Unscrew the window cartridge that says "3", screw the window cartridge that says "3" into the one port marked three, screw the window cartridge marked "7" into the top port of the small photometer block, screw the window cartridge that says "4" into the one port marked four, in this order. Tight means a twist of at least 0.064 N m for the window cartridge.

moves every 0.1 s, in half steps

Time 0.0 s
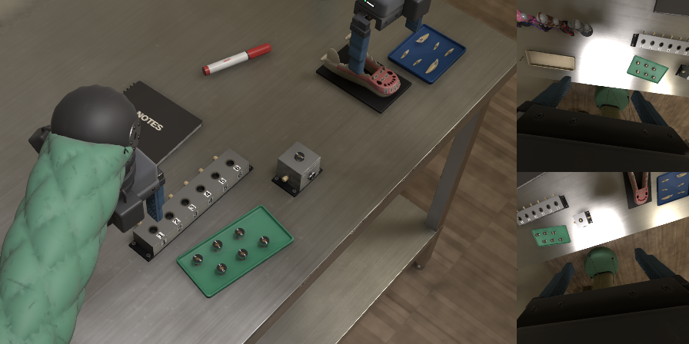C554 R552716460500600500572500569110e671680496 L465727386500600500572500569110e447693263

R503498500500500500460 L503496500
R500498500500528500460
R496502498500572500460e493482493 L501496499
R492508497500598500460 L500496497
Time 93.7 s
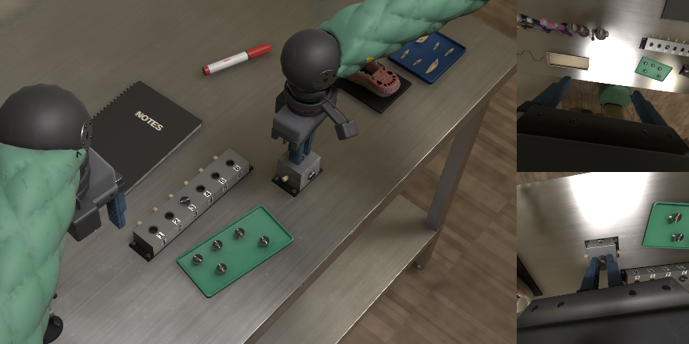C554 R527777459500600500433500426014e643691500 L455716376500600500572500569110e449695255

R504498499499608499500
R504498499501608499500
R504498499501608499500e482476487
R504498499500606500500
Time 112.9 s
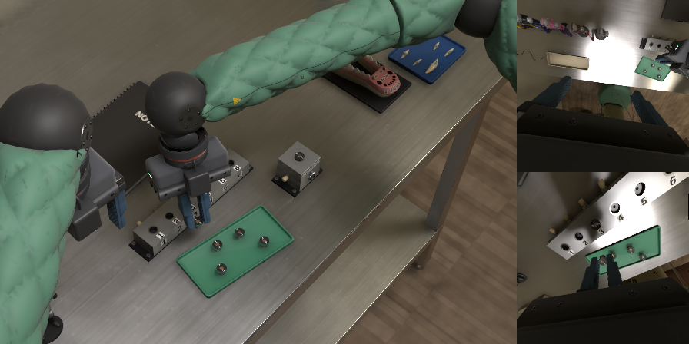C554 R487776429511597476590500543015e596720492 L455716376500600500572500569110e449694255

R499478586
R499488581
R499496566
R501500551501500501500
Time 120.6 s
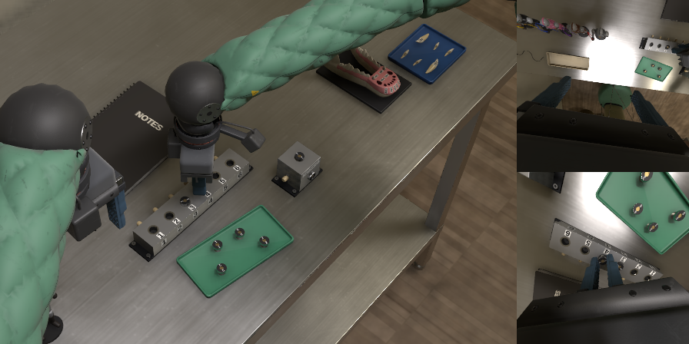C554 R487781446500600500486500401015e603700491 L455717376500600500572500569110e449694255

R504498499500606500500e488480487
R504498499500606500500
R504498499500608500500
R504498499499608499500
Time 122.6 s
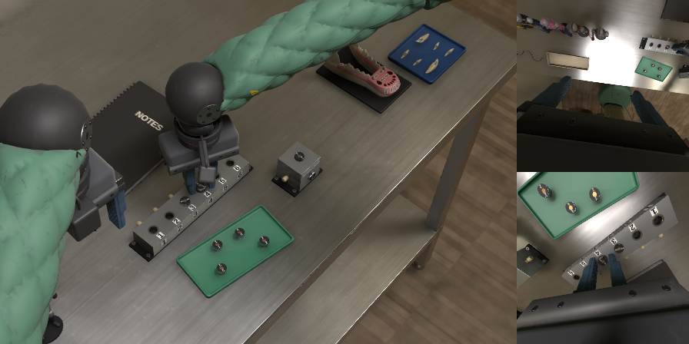C554 R487781446501600500413501452022e603694488 L455716376500600500572500569110e449694255

R503498500499394501500
R503496500500392500500
R503498500500392500500
R503498500499394501500e493534507
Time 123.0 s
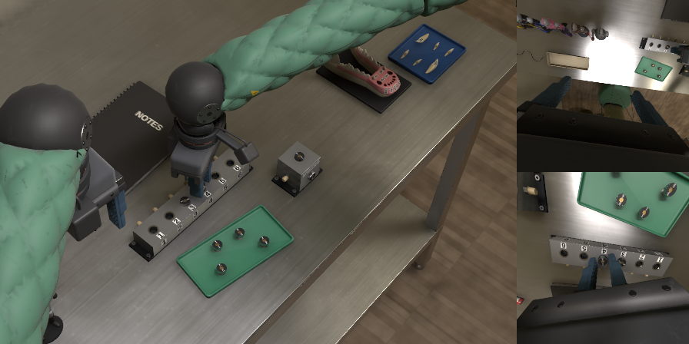C554 R487781446501600500476500403022e603700491 L455716376500600500572500569110e449694255

R503498500500392503500
R503496500501394501500
R501496499500390500500
R501498499500392500500e489530502
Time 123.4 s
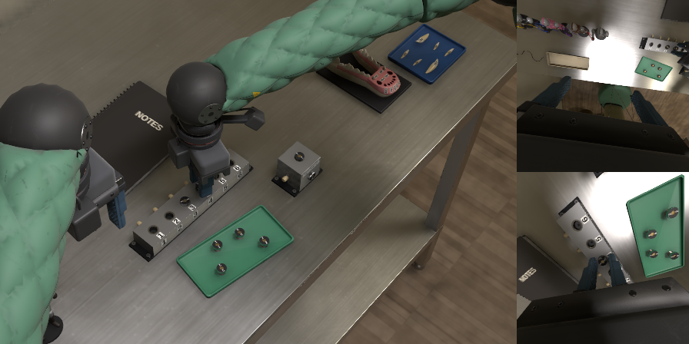C554 R487781446500600500556500417022e604706493 L455716376500600500572500569110e449695255

R503498500500392500500
R503498500500390500500
R503498500500392500500e490528501
R503496500500394500500
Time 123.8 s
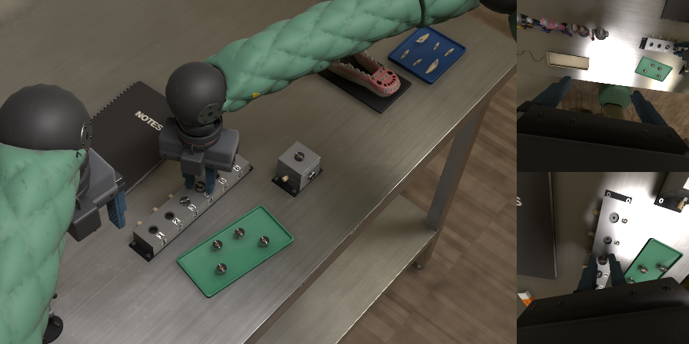C554 R487781446500600500597500476022e604710494 L455717376500600500572500569110e449695255

R504496499500392500500
R501498499499390501500e490526501
R503498500499394501500
R503496500500394500500
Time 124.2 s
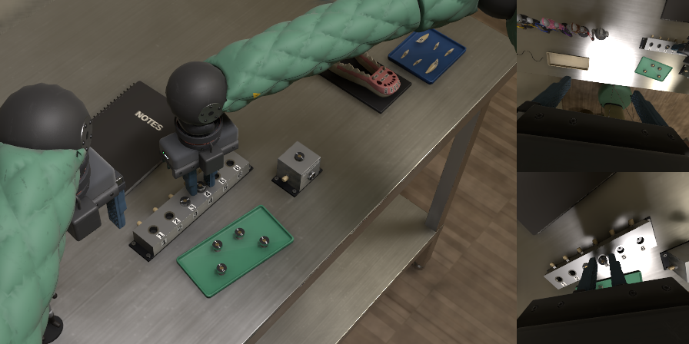C554 R487781446500600499584500554022e604714495 L455716376500600500572500569110e449694255

R503498500500390500500e487526498
R503498500500390500500
R503496500501400501478
R503496500501440501500
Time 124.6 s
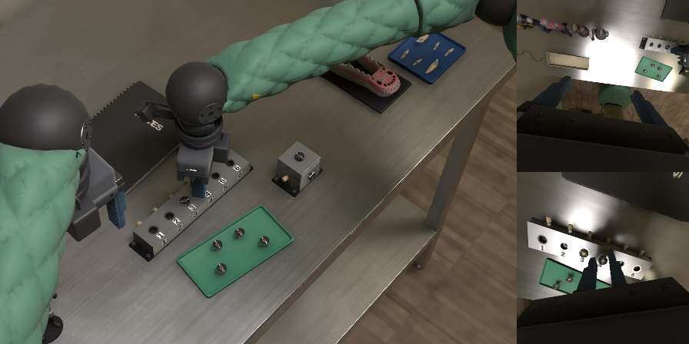C554 R487781446500600500516500599022e604718495 L455717376500600500572500569110e449695255

R503498500500480500500
hold
hold
hold
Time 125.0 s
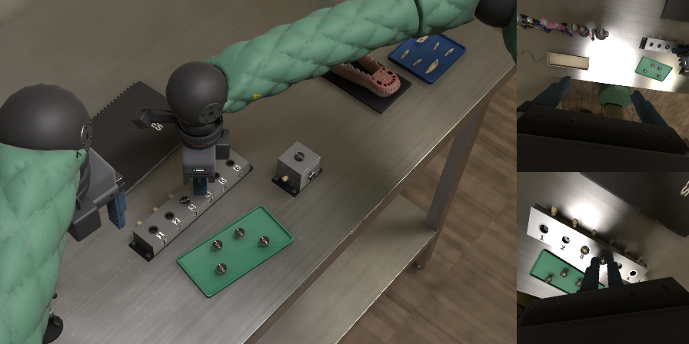C554 R487781446500600500498500600015e604718495 L455716376500600500572500569110e449694255

R503498500500548500500e489496494
R503498500500594500500
R503498500500608500500
R503498500500606500500e492490494
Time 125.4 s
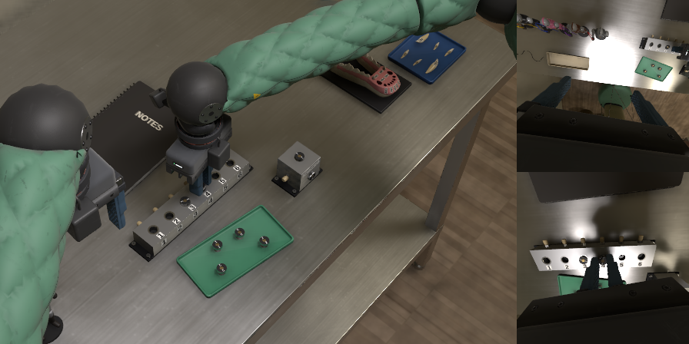C554 R487781446500600500560500580015e604716495 L455716376500600500572500569110e449695255

R503498500500606500500
R503498500500608500500
R503498500500608500500e488492493
R503498500500606500500
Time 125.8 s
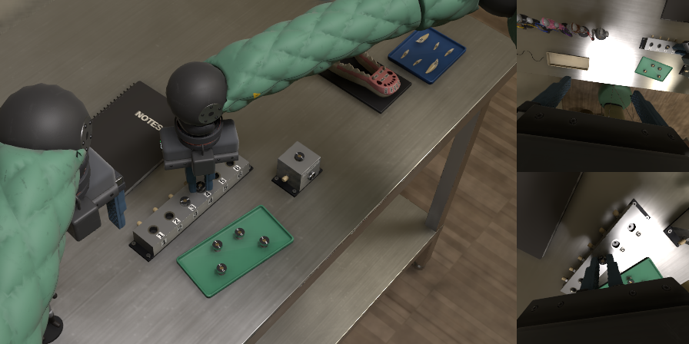C554 R487781446500600500600500509015e604712494 L455716376500600500572500569110e449694255

R503498500500606500500e490488493
R503498500500608500500
R503498500500608500500
R504498499499608499500e489486491
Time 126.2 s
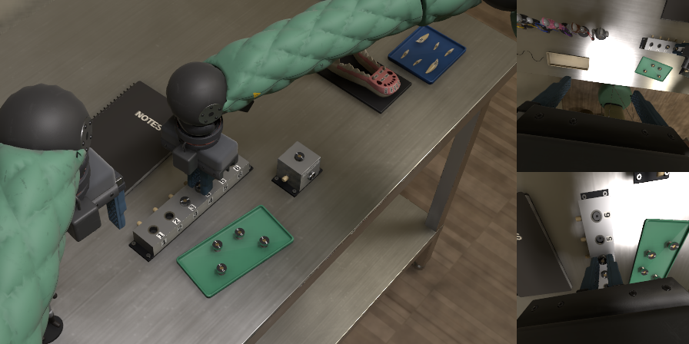C554 R487781446499600500574500433015e604708493 L455716376500600500572500569110e449695255

R504498499499610499500
R504498499501606499500
R504498499501610499500
R504498499499606499500e486482488
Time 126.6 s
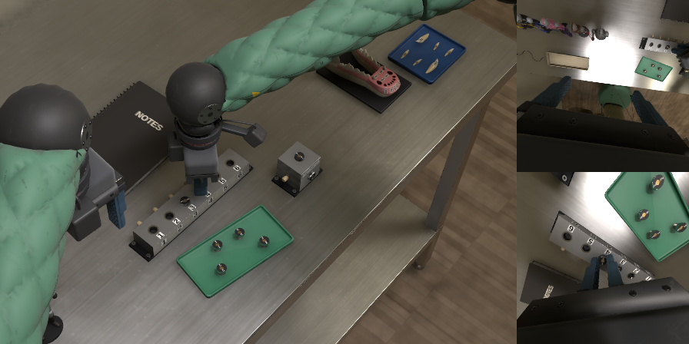C554 R487781446500600500511500401015e604703492 L455717376500600500572500569110e449694255

R504498499500608500500
R504498499501608499500
R504498499499606499500
R504498499499606499500e486480485
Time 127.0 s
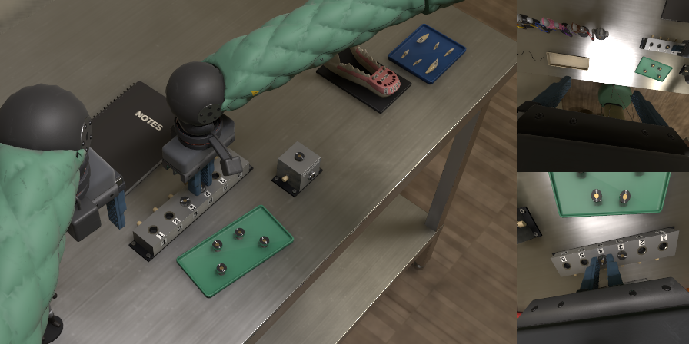C554 R487781446500600499426499432015e603697490 L455717376500600500572500569110e449694255

R504498499500608500500
R504498499501606499500
R504498499499610499500
R504498499500608500500e482476481
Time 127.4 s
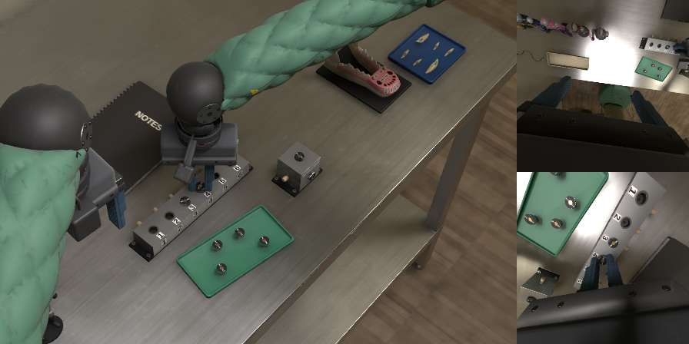C554 R487781446500600499400500509015e603690487 L455716376500600500572500569110e449694255

R504498499500608500500
R504498499499600499510
R504498499499562499507
R504498499501522499500
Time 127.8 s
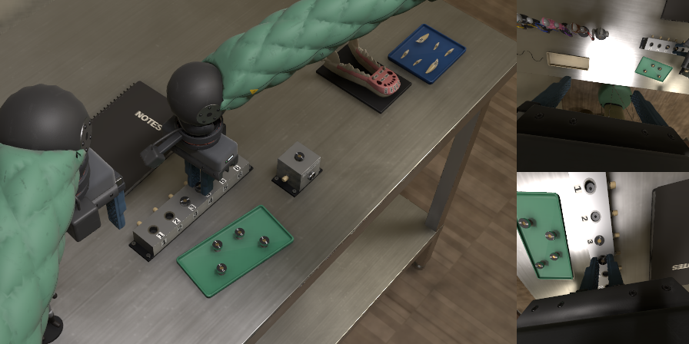C554 R487781446500600500422500562022e602684484 L455717376500600500572500569110e449694255

hold
R501496499500492500500
R501496499499452501500
R503496500500412500500e493538512
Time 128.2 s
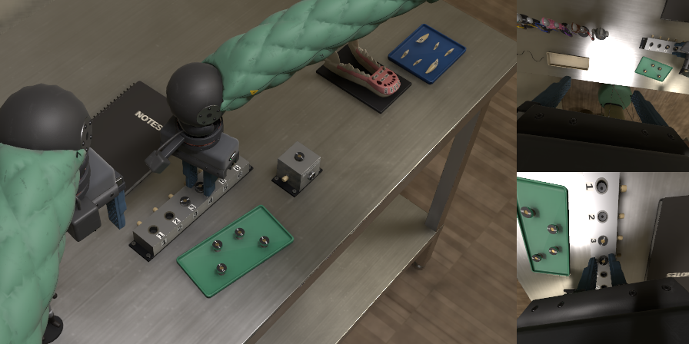C554 R487781446500600500409500542022e602685484 L455716376500600500572500569110e449694255

R504498502500394500500
R501496499500392500500
R503498500500392500500e490542512
R503498500500390500500
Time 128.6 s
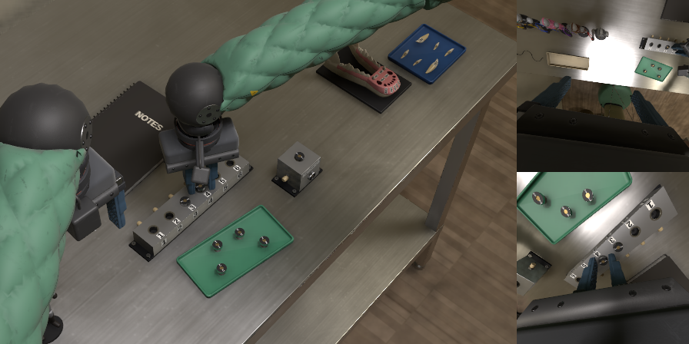C554 R487781446501600500408500462022e603692488 L455716376500600500572500569110e449694255

R503498500500392503500
R501498499499390501500
R503498500500390500500e490536507
R503496500500392500500
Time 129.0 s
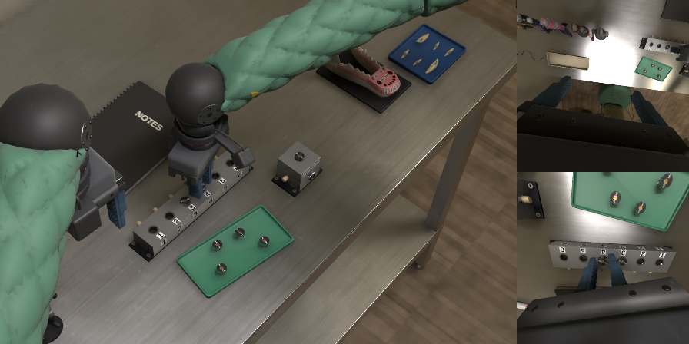C554 R487781446500600500467500405022e603699490 L455716376500600500572500569110e449694255

R503496500500394500500
R503498500500394503500e491532505
R503498500499392501500
R503496500500394500500
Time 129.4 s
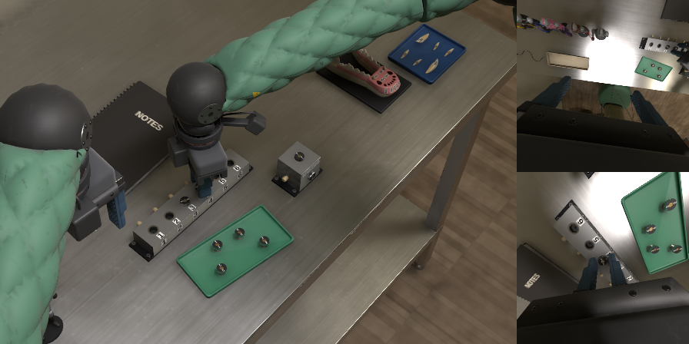C554 R487781446500600500548500412022e604705492 L455716376500600500572500569110e449694255

R503498500500392500500
R501498499500394500500e490528501
R501498499500392500500
R501496499499390501500
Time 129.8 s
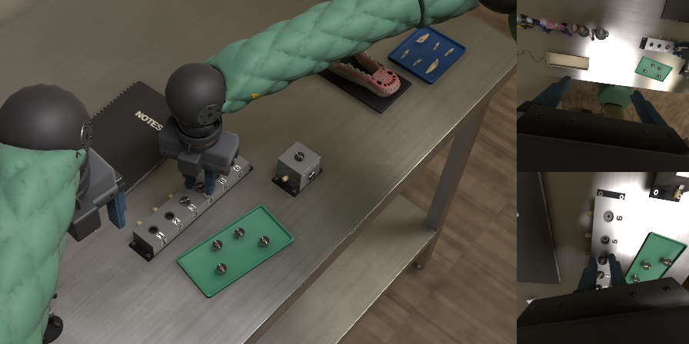C554 R487781446500600500597500475022e604710493 L455716376500600500572500569110e449695255

R503496500499390501500e491528503
R504498502501392501500
R503496500501390501500
R503498500500392500500e492522500
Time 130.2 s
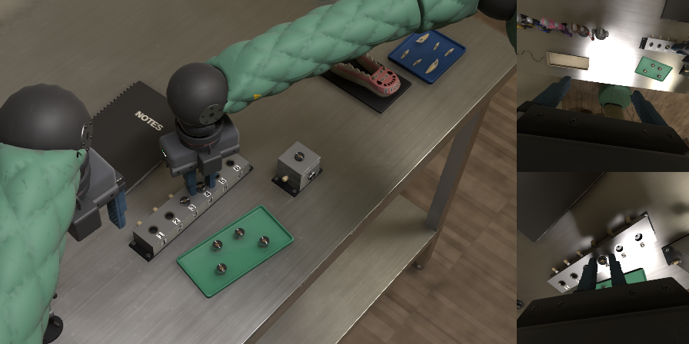C554 R487781446500600500583500555022e604714495 L455716376500600500572500569110e449694255

R503498500500392500500
R503498500500392500500
R503498500500394500500e492524500
R503496500500400500478
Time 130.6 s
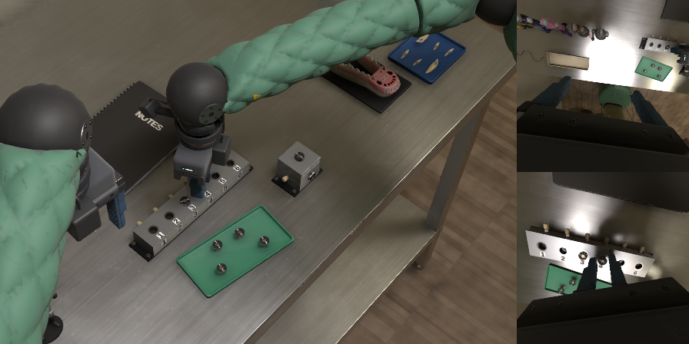C554 R487781446500600500517500598022e604717495 L455717376500600500572500569110e449695255

R503496500500436500500
hold
hold
hold
hold
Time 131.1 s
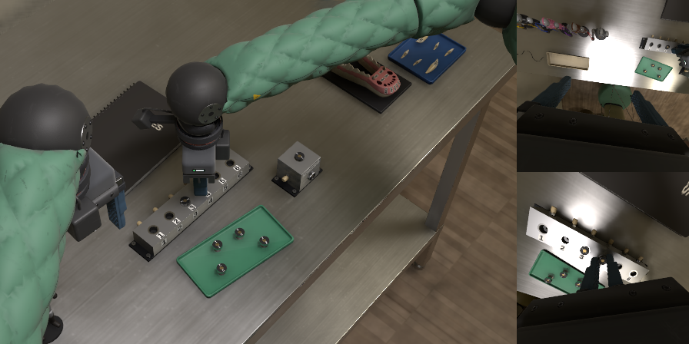C554 R487781446500600500499500600015e604719495 L455716376500600500572500569110e449695255

R501498499500546500500e489496494
R501498499500592500500
R503498500500606500500
R503498500500608500500
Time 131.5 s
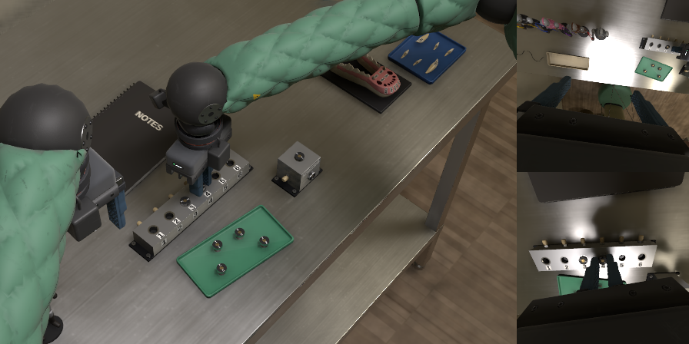C554 R487781446500600500552500585015e604716495 L455716376500600500572500569110e449695255

R503498500500606500500e492490494
R503498500500606500500
R503498500500610500500
R503498500500608500500e492490494
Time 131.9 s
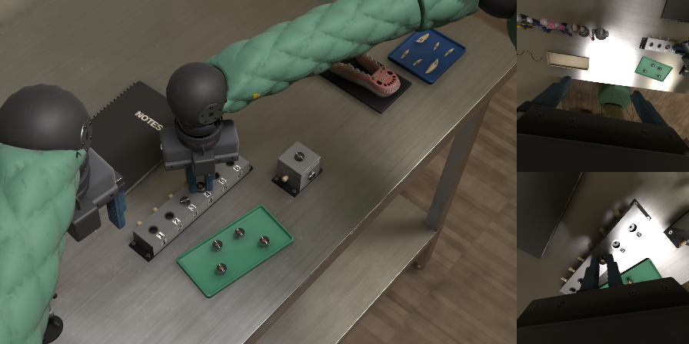C554 R487781446500600499600500510015e604713494 L455716376500600500572500569110e449695255

R503498500501608499500
R503498500501608499500
R503498500500610500500e489486491
R504498502500608500500
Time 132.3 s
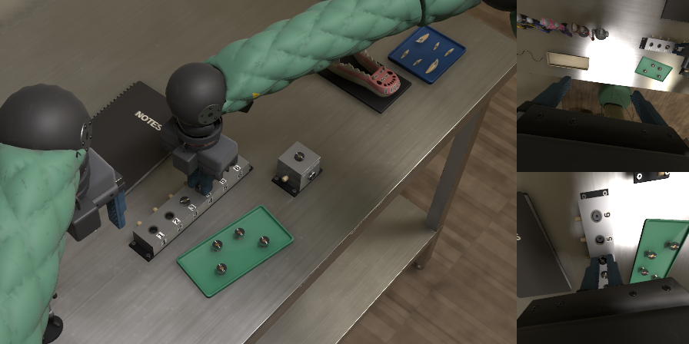C554 R487781446500600500574500433015e604708493 L455717376500600500572500569110e449694255

R506498500500608500500
R506498500500608500500
R504498499500608497500e486482488
R504498499500606497500
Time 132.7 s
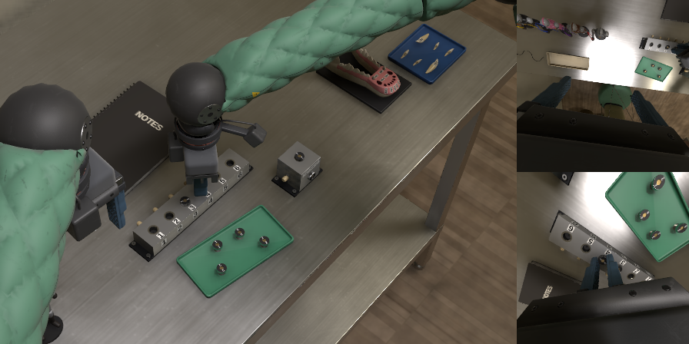C554 R487781446500600500501500400015e604704492 L455716376500600500572500569110e449694255

R504498499501608499500
R504498499500608500500e490484490
R504498499500610500500
R504498499499608499500
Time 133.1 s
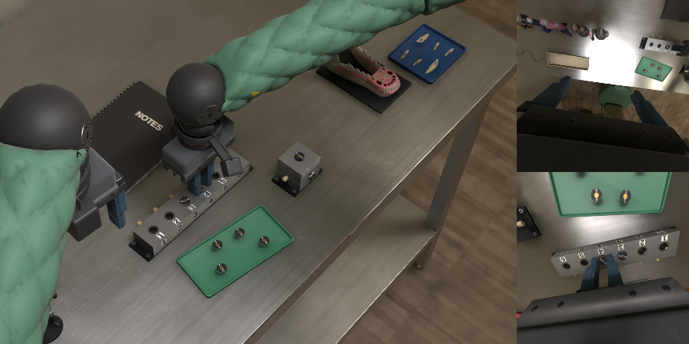C554 R487782446500600500434500425015e603698490 L455716376500600500572500569110e449695255

R504498499499608499500e486478485
R504498499500610500500
R504498499501608499500
R504498499500606497500
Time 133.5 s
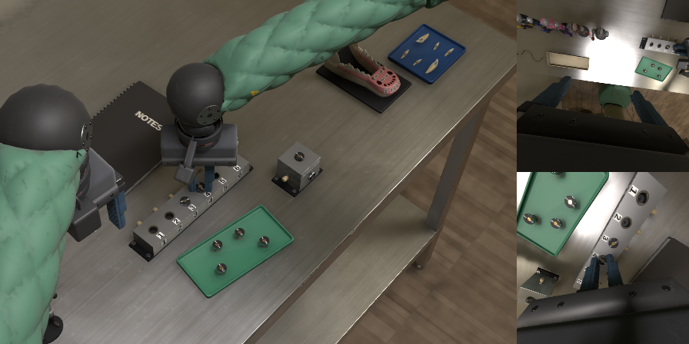C554 R487782447500600500400500508015e603691487 L455716376500600500572500569110e449695255

R503498497499608499500e484474480
R503498497500602500510
R503498497500562500507
R503498500500520500500
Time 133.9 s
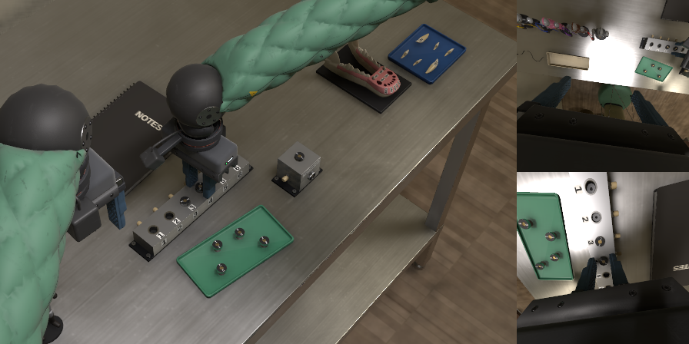C554 R487782446500600500422500562023e601684483 L455717376500600500572500569110e449695255

hold
R503496500500492500500
R503496497500454500500
R503496500500412500500
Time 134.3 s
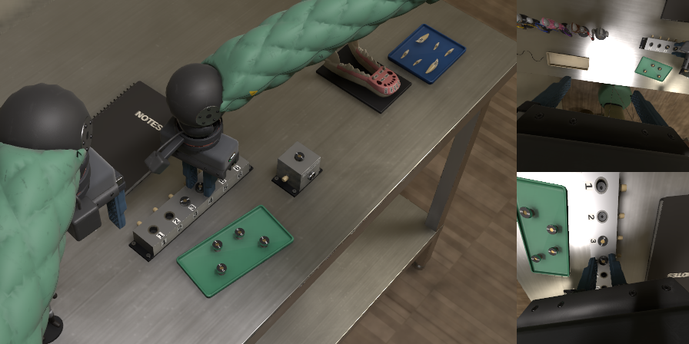C554 R487782446500600500409500542022e602686484 L455716376500600500573500569110e449694255

R503498500500394500500
R503498500500392500500
R503498500500392500500e493540512
R503496500499390501500
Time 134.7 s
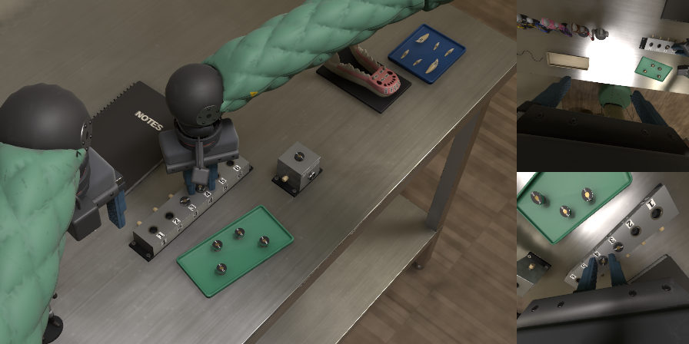C554 R487782446501600500408501461022e602694488 L455716376500600500573500569110e449694255

R503496500500390503500
R503498500501392501500e494536508
R503498500500394500500
R501496499500390500500
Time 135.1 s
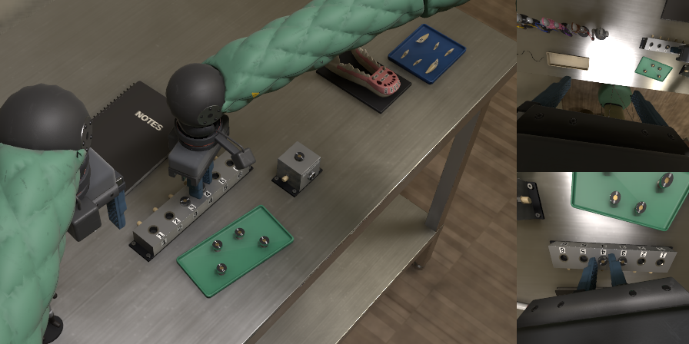C554 R487782446500600500467500406022e603700491 L455716376500600500572500569110e449695255

R503498500500392500500e491534505
R503498500500392500500 Le498498507
R503496500499392501500
R503496500499392501500
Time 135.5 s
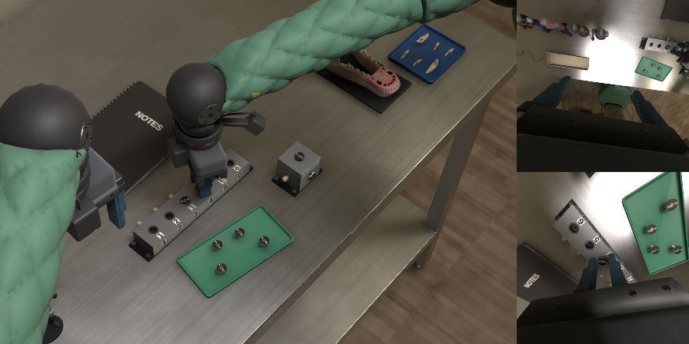C554 R487782447500600500548500412022e604706493 L455716376500600500572500569110e449694255

R501498499500392500500e491528503
R501498499500394500500
R501496499500392500500
R503498500501392501500e490526501
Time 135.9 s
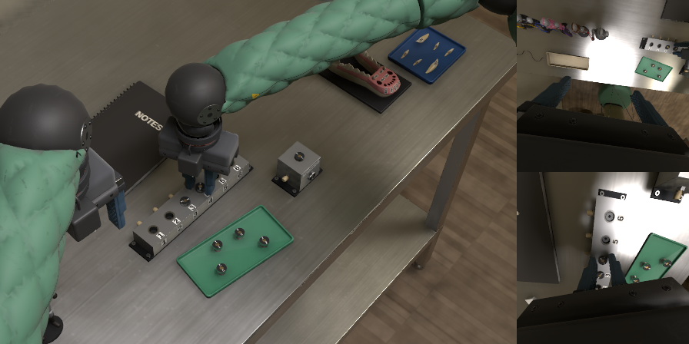C554 R487782446500600500597500476022e604711494 L455717376500600500572500569110e449694255

R503498500500392500500
R503496500500394500500
R503498500499394501500e493526501
R503498500500392500500
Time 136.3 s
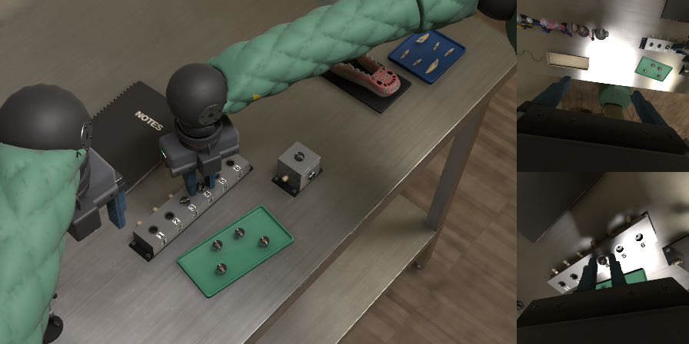C554 R487782446500600500584500554022e604714495 L455717376500600500572500569110e449694255

R503496500500390500500
R504498499500390500500e492522500
R503498500500390500500
R503496500500400500478
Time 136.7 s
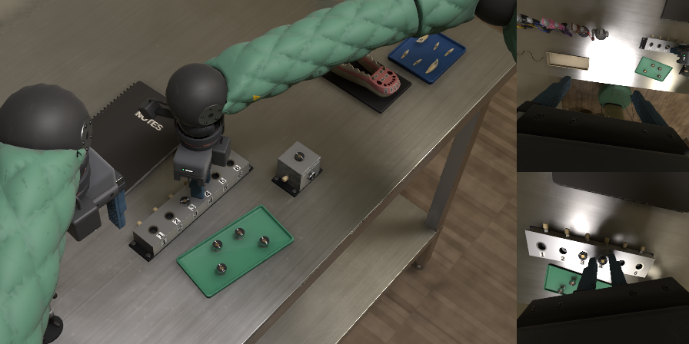C554 R487782446500600500516500599022e604718495 L455716376500600500572500569110e449694255

R503498500500436500500
R503498500
hold
hold
hold
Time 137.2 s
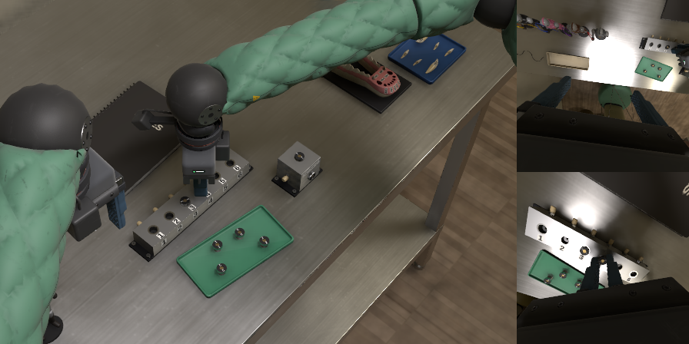C554 R487782446500600500498500600014e604719495 L455716376500600500572500569110e449694255

R503498500500546500500e489496494
R503498500500592500500
R503498500500606500500
R503498500500606500500
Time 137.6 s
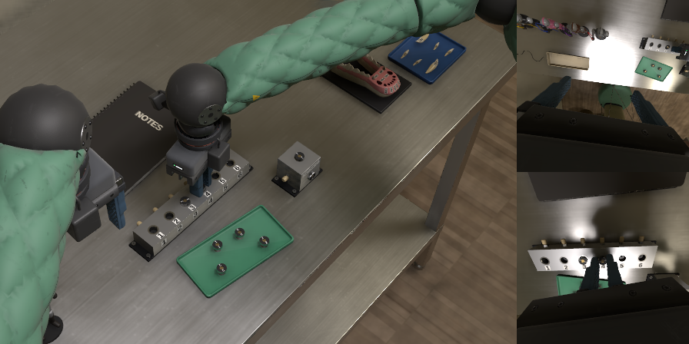C554 R487782446500600500551500586014e604717495 L455716376500600500572500569110e449694255

R503498500500608500500e492490494
R503498500500608500500
R503498500500610500500
R503498500500610500500e492490494
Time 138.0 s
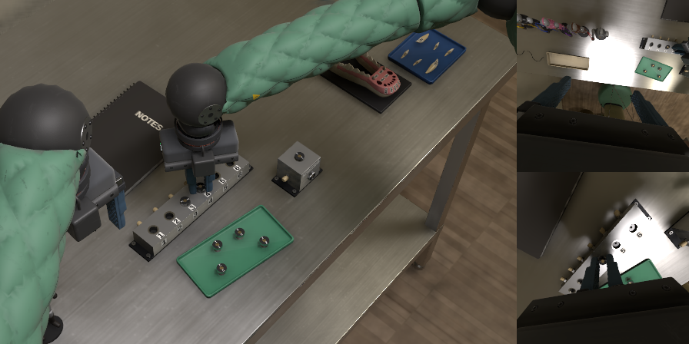C554 R487782446500600499600500510014e604714494 L455717376500600500572500569110e449694255

R503498500501610499500
R503498500501608499500
R504498502500610500500e490488493
R504498502500608500500
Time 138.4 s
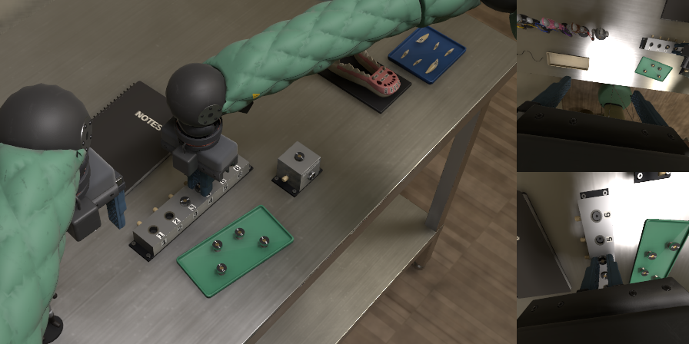C554 R487782446500600499575500433014e604709493 L455716376500600500572500569110e449694255

R506498500501608499500
R506498500501608499500
R506498500500610500500e488484490
R506498500499610499500
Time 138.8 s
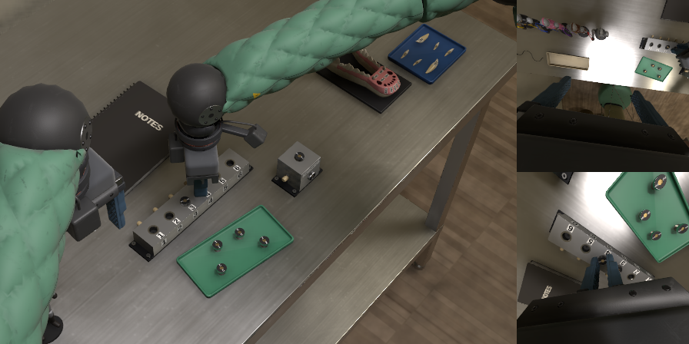C554 R487782446499600500501500400014e604705492 L455717376500600500572500569110e449694255

R504498499500610497500
R504498499500608497500e484480485
R504498499500608500500
R504498499500606500500
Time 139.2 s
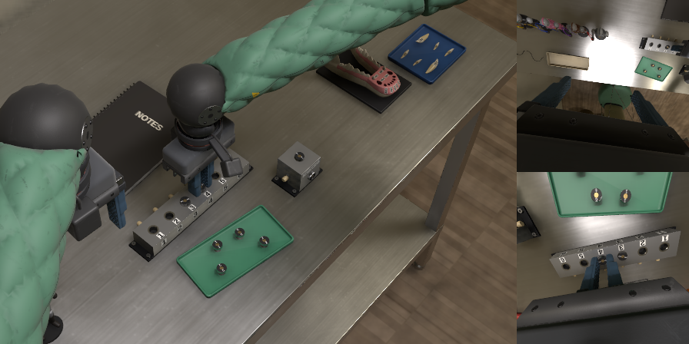C554 R487782446499600500434499425014e603699490 L455717376500600500573500569110e449694255

R504498499499606499500
R504498499499606499500e485478484
R504498499500610500500
R504498499501608499500
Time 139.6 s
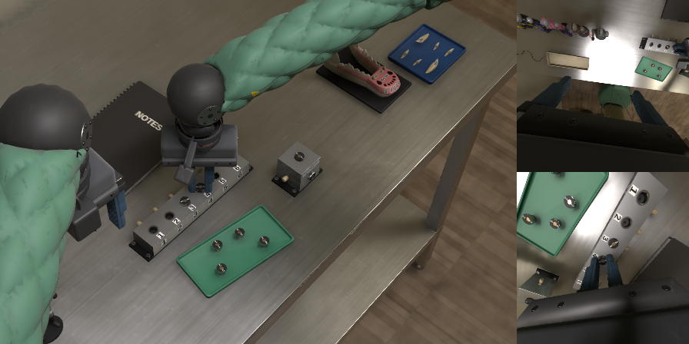C554 R487782447500600500400499508014e603692487 L455716376500600500572500569110e449694255

R504498499499608499500
R503498497499602499510e482476481
R503498497500562500508
hold
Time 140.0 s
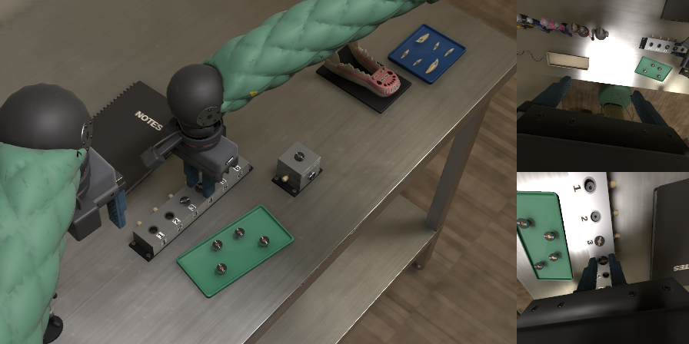C554 R487782446500600500421500561022e602685484 L455716376500600500573500569110e449694255

R503496500500502500500
R503494500500492500500
R503492500500456500500
R503488500500416500500
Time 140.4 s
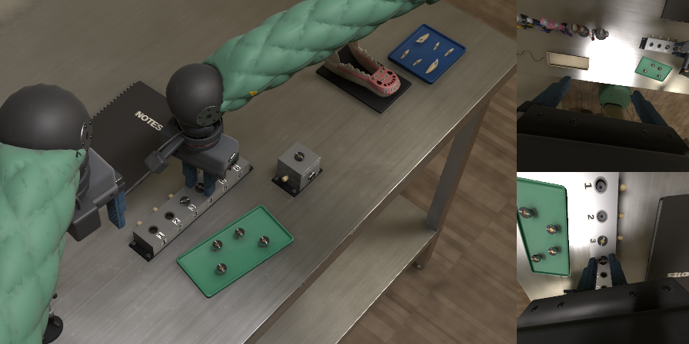C554 R487781446500600500409500542022e602686485 L455716376500600500572500569110e449694255

R503486500500396500500
R503490500500396500487
R503494500500396500500e494538511
R503498500500396500500
